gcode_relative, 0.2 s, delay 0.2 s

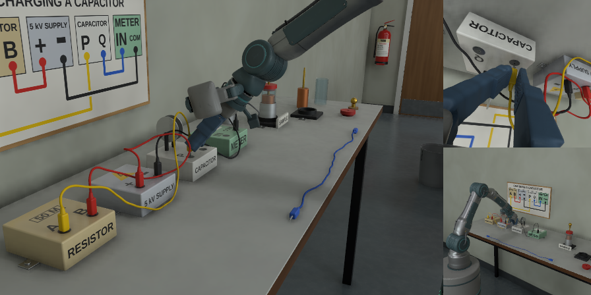R 672 285 936, 53 34 -77, -47 88 7, 11. Base. Camera -41 943 1237, 66 -69 -31, -72 -69 1

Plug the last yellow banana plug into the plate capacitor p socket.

G91 G1 X-0.5 Y-0.7 Z-5.1 A0.0 B0.0 C0.0 S0.0
